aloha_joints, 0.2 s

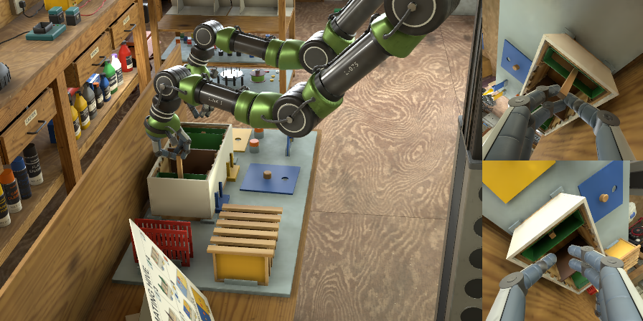R joints 15 31 68 9 -74 -160, 662 -308 194, -14 41 -90, -84 43 32, 17, tips 0 -18 146, 12 17 147, -12 16 146. L joints -20 36 61 -9 -74 -124, 666 -38 201, -16 -36 -92, 84 44 -32, 0, tips 0 10 144, 12 -11 147, -12 -1 143. Torso joints 825. Base. Camera 196 1521 1089, 16 -85 -49, -99 -16 -4
[-0.356, 0.629, 1.067, -0.157, -1.290, -2.169, 0.00, 0.000, 0.010, 0.144, 0.012, -0.011, 0.147, -0.012, -0.001, 0.143, 0.261, 0.537, 1.192, 0.153, -1.298, -2.787, 0.14, 0.000, -0.018, 0.146, 0.012, 0.017, 0.147, -0.012, 0.016, 0.146, 0.825, 0.000, 0.000, 0.000]

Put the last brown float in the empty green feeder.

[-0.349, 0.629, 0.963, -0.150, -1.181, -2.158, 0.00, 0.000, 0.002, 0.141, 0.012, 0.004, 0.141, -0.012, 0.000, 0.143, 0.261, 0.537, 1.191, 0.153, -1.297, -2.787, 0.13, 0.000, -0.018, 0.145, 0.012, 0.017, 0.147, -0.012, 0.016, 0.146, 0.825, 0.000, 0.000, 0.000]
